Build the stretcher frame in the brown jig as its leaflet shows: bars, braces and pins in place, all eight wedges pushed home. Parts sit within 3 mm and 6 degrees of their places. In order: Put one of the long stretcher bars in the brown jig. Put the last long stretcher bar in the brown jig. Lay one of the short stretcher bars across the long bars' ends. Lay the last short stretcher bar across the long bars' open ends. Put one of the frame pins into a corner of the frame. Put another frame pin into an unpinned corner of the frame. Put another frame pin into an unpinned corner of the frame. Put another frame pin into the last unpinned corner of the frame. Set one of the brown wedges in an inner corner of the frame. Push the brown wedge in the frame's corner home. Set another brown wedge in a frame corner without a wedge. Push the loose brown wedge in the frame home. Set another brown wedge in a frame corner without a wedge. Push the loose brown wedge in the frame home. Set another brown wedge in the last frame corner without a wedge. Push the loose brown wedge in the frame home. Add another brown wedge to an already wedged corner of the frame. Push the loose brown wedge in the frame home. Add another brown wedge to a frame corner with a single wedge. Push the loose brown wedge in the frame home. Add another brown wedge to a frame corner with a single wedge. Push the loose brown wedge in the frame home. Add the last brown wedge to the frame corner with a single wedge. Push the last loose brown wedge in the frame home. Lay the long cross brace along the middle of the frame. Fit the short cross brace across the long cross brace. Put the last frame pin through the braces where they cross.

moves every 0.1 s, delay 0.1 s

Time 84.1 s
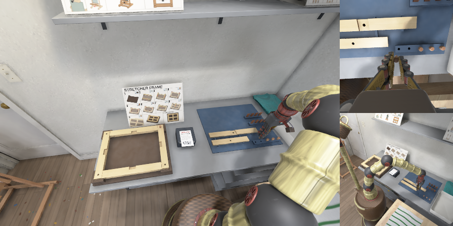C548 R640668357501600500599499513012e582548286

R440484483
R439488483
R438492483
R438494483500499501500
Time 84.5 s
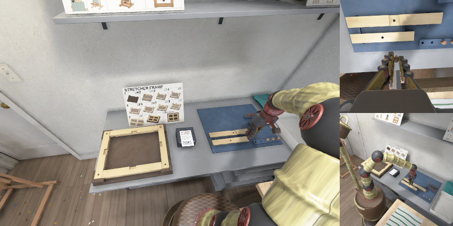C548 R615661351501600500599499513012e567539274

R438496483
R438497483
R438499483
R438499484
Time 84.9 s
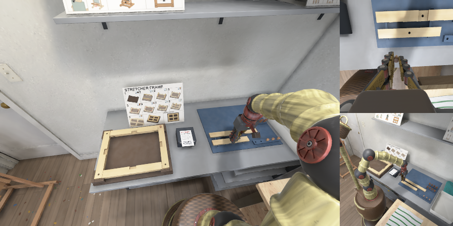C548 R585660343502600501599498514012e553534258

R438499484
R438499483
R439500482
R439500483
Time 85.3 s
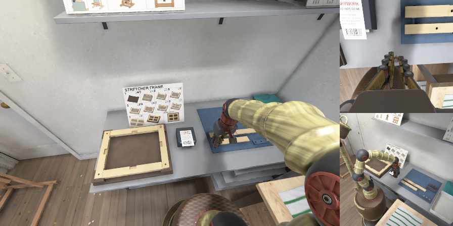C548 R562660337502600501599498514012e549533250

R439500483
R438501483
R438503483
R439505484
